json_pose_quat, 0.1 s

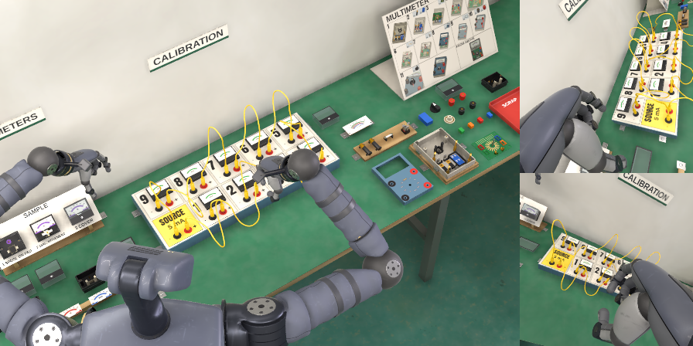R 470 -247 375, -8 19 -98, 93 37 0, 14, tips 17 27 106, 18 67 107, 6 43 74, -10 41 66, -22 39 59. L 575 194 330, -7 -21 -98, -94 34 -1, 50, tips 15 -2 124, 15 -92 125, 6 -44 74, -10 -40 66, -22 -39 59. Base. Camera -707 -281 1894, 63 3 -78, -4 -100 -6
{"right": {"position": [0.470, -0.247, 0.375], "rotation": [0.087, -0.556, -0.824, -0.059], "gripper": 0.014, "thumb": [0.017, 0.027, 0.106], "index": [0.018, 0.067, 0.107], "middle": [0.006, 0.043, 0.074], "ring": [-0.010, 0.041, 0.066], "little": [-0.022, 0.039, 0.059]}, "left": {"position": [0.575, 0.194, 0.330], "rotation": [0.087, 0.570, -0.814, 0.066], "gripper": 0.050, "thumb": [0.015, -0.002, 0.124], "index": [0.015, -0.092, 0.125], "middle": [0.006, -0.044, 0.074], "ring": [-0.010, -0.040, 0.066], "little": [-0.022, -0.039, 0.059]}, "base": [0.000, 0.000, 0.000]}

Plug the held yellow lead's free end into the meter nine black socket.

{"right": {"rotation": [0.086, -0.556, -0.824, -0.059], "gripper": 0.013, "thumb": [0.018, 0.026, 0.106], "little": [-0.021, 0.039, 0.060]}, "left": {"position": [0.529, 0.216, 0.348], "rotation": [0.086, 0.565, -0.818, 0.062], "little": [-0.021, -0.039, 0.059]}, "base": [0.000, 0.000, -0.001]}
